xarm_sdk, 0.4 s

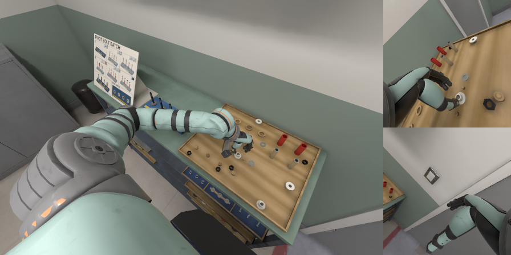R 405 -352 507, 0 0 -100, 100 0 0, 81, tips 13 -10 103, 18 89 104, 3 90 105. L 436 131 54, 0 -1 -100, -81 59 0, 30, tips 13 -18 105, 20 -61 106, 5 -61 106. Base. Head 40 47. Camera 98 51 582, 45 44 -77, 64 -76 -6
right.set_servo_cartesian([405.5, -351.8, 507.0, -179.8, -0.1, 90.0])
right.set_gripper_position(850)
right.move_thumb(12.6, -10.4, 103.3)
right.move_index(17.8, 89.0, 104.3)
right.move_middle(3.4, 89.6, 105.3)
left.set_servo_cartesian([436.4, 130.7, 53.8, -179.8, -0.2, -126.1])
left.set_gripper_position(319)
left.move_thumb(12.8, -18.0, 104.7)
left.move_index(20.0, -61.0, 105.6)
left.move_middle(5.1, -60.8, 105.6)
base.move(0.0, 0.0, 0.0)
head.move(40.2, 46.9)

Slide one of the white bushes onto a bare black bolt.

right.set_servo_cartesian([405.3, -351.6, 507.1, -179.8, -0.2, 90.0])
left.set_servo_cartesian([437.4, 133.8, 35.5, -179.8, -0.2, -126.1])
left.set_gripper_position(315)
left.move_thumb(12.9, -18.7, 104.2)
left.move_index(19.9, -60.1, 105.1)
left.move_middle(5.1, -59.9, 105.1)
base.move(0.1, -0.2, 0.0)
